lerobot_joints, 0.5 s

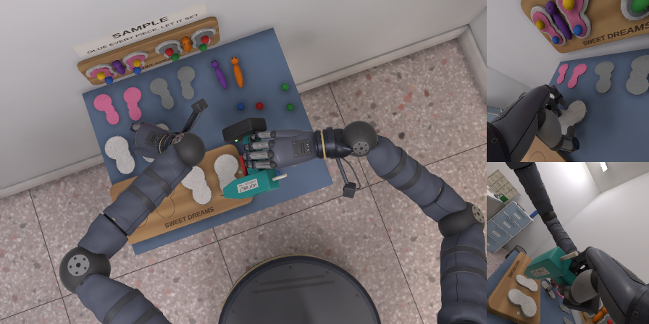R joints 47 22 -46 98 104 -49 -58, 494 92 944, 12 70 -70, -14 71 69, 22, tips 15 26 124, 20 64 125, 4 63 125, -12 62 121, -29 60 109. L joints 76 45 -90 93 44 -93 110, 592 312 787, 0 0 -100, -50 -86 0, 29, tips 16 -17 107, 16 -78 108, 6 -43 74, -10 -40 66, -21 -39 60. Torso joints 599. Base. Camera 318 136 2164, 14 -2 -99, -13 -99 0
{"right_j1.pos": 47.2, "right_j2.pos": 21.9, "right_j3.pos": -46.1, "right_j4.pos": 97.8, "right_j5.pos": 103.6, "right_j6.pos": -49.3, "right_j7.pos": -58.3, "right_grip.pos": 23, "right_thumb_x.pos": 15.2, "right_thumb_y.pos": 26.4, "right_thumb_z.pos": 124.4, "right_index_x.pos": 20.4, "right_index_y.pos": 63.7, "right_index_z.pos": 124.9, "right_middle_x.pos": 3.8, "right_middle_y.pos": 62.9, "right_middle_z.pos": 124.7, "right_ring_x.pos": -12.3, "right_ring_y.pos": 61.6, "right_ring_z.pos": 121.4, "right_little_x.pos": -28.7, "right_little_y.pos": 60.5, "right_little_z.pos": 109.1, "left_j1.pos": 75.7, "left_j2.pos": 44.9, "left_j3.pos": -90.1, "left_j4.pos": 92.6, "left_j5.pos": 44.3, "left_j6.pos": -93.2, "left_j7.pos": 110.4, "left_grip.pos": 31, "left_thumb_x.pos": 16.3, "left_thumb_y.pos": -16.5, "left_thumb_z.pos": 107.1, "left_index_x.pos": 16.1, "left_index_y.pos": -78.3, "left_index_z.pos": 107.7, "left_middle_x.pos": 6.3, "left_middle_y.pos": -43.5, "left_middle_z.pos": 74.4, "left_ring_x.pos": -10.0, "left_ring_y.pos": -40.2, "left_ring_z.pos": 66.3, "left_little_x.pos": -21.0, "left_little_y.pos": -39.4, "left_little_z.pos": 59.6, "t1.pos": 598.7, "forward.pos": 0.0, "left.pos": 0.0, "turn_left.pos": 0.0}

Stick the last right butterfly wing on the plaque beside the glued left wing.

{"right_j1.pos": 47.3, "right_j2.pos": 21.9, "right_j3.pos": -46.0, "right_j4.pos": 98.1, "right_j5.pos": 103.6, "right_j6.pos": -49.3, "right_j7.pos": -58.1, "right_grip.pos": 7, "right_thumb_x.pos": 14.9, "right_thumb_y.pos": 60.3, "right_thumb_z.pos": 110.4, "right_index_x.pos": 20.5, "right_index_y.pos": 47.5, "right_index_z.pos": 119.3, "right_middle_x.pos": 4.4, "right_middle_y.pos": 54.6, "right_middle_z.pos": 121.0, "right_ring_x.pos": -12.3, "right_ring_y.pos": 57.2, "right_ring_z.pos": 119.8, "right_little_x.pos": -28.8, "right_little_y.pos": 59.8, "right_little_z.pos": 108.9, "left_j1.pos": 75.5, "left_j2.pos": 44.8, "left_j3.pos": -90.8, "left_j4.pos": 92.1, "left_j5.pos": 44.4, "left_j6.pos": -92.1, "left_j7.pos": 110.9, "left_grip.pos": 20, "left_thumb_x.pos": 16.2, "left_thumb_y.pos": -20.6, "left_thumb_z.pos": 106.2, "left_index_x.pos": 17.3, "left_index_y.pos": -69.6, "left_index_z.pos": 107.8, "left_middle_x.pos": 6.3, "left_middle_y.pos": -43.5, "left_middle_z.pos": 74.5, "left_ring_x.pos": -9.9, "left_ring_y.pos": -40.2, "left_ring_z.pos": 66.4, "left_little_x.pos": -21.1, "left_little_y.pos": -39.4, "left_little_z.pos": 59.4, "t1.pos": 597.6, "forward.pos": 0.0, "left.pos": 0.0, "turn_left.pos": 0.0}
